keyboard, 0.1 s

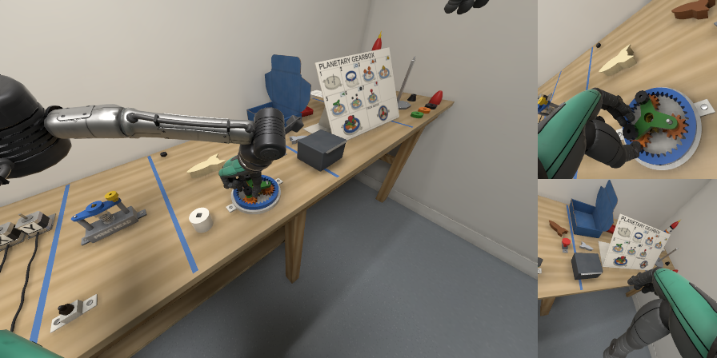R 238 -4 264, 0 100 1, 9 0 100, 96, tips 15 -12 123, 21 106 124, 4 106 125, -13 107 122, -28 104 102. L -77 327 337, 1 100 1, 76 0 -65, 31, tips 15 -24 124, 24 -70 125, 6 -70 125, -10 -40 66, -21 -39 60. Base. Camera 383, -5 66 75, 100 7 0

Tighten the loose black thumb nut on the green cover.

L> q12
